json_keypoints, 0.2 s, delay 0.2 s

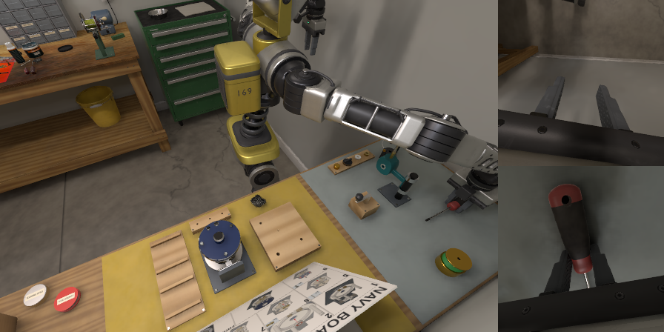R 503 -484 8, 5 1 -100, 15 -99 0, 27. L 300 226 250, 0 1 -100, 1 100 1, 46. Base. Camera -214 -711 692, 15 65 -75, 96 -27 -5
{"right": {"points": [497.5, -485.6, 127.6, 499.5, -461.1, 7.8, 506.4, -507.4, 7.6]}, "left": {"points": [299.7, 225.0, 369.9, 299.9, 258.7, 250.1, 299.5, 193.0, 249.7]}, "base": [0.0, 0.0, 0.000]}

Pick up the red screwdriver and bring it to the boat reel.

{"right": {"points": [497.2, -486.5, 155.3, 501.2, -475.0, 35.5, 504.2, -495.2, 35.4]}}
